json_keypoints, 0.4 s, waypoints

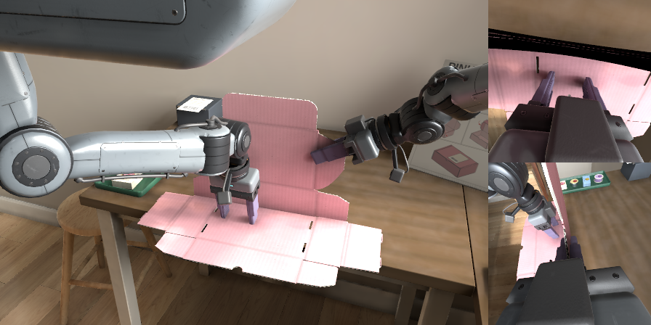R 454 -111 879, 2 87 -49, 100 0 3, 6. L 388 45 737, 20 0 -98, 0 -100 0, 57. Base. Camera -336 -243 1289, 82 31 -48, 35 -94 -1
{"right": {"points": [451.7, -214.9, 938.3, 440.8, -110.6, 878.5, 467.1, -110.7, 879.3]}, "left": {"points": [363.8, 45.5, 854.8, 387.6, 6.9, 737.3, 387.9, 83.6, 737.1]}, "base": [0.0, 0.0, 0.000]}

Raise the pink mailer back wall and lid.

{"right": {"points": [451.5, -214.9, 938.3, 428.6, -110.6, 878.2, 478.9, -110.7, 879.8]}, "left": {"points": [363.0, 46.1, 846.9, 387.3, 7.1, 729.7, 387.8, 83.5, 729.2]}, "base": [0.1, -0.1, 0.000]}
